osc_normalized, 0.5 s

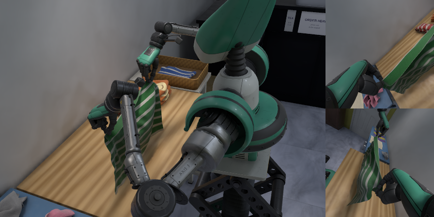R 404 -156 327, 0 0 -100, 38 93 0, 0, tips 16 42 122, 16 56 124, 7 45 63, -10 43 56, -22 42 51. L 402 224 325, 1 0 -100, -98 19 -1, 0, tips 15 -42 123, 16 -55 125, 7 -45 63, -11 -43 56, -22 -41 51. Base. Camera -95 968 978, 31 -78 -55, -93 -35 -3

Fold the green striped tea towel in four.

[0.161, -0.006, -0.269, -0.007, -0.099, 0.001, 1.00, 0.000, 0.000, 0.000, 0.000, 0.000, 0.000, 0.000, 0.000, 0.000, 0.000, 0.000, 0.000, 0.000, 0.000, 0.000, 0.156, 0.056, -0.264, 0.001, 0.002, 0.054, 1.00, 0.000, 0.000, 0.000, 0.000, 0.000, 0.000, 0.000, 0.000, 0.000, 0.000, 0.000, 0.000, 0.000, 0.000, 0.000, 0.000, 0.000, 0.000]
